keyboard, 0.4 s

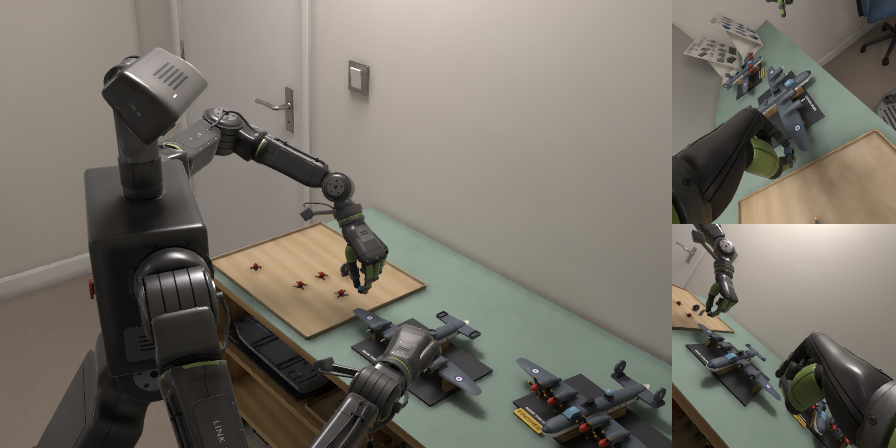R 143 811 1085, 28 76 58, 36 -65 67, 0, tips 21 44 80, 18 48 124, 6 44 74, -10 40 66, -22 38 59. L 65 872 1434, -1 100 0, -63 0 78, 4, tips 15 -33 124, 16 -59 126, 7 -45 64, -10 -42 57, -22 -41 52. Base. Camera 969, 0 45 89, 100 -1 0

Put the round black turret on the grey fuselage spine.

L> d81 r1 s69 e1 x4
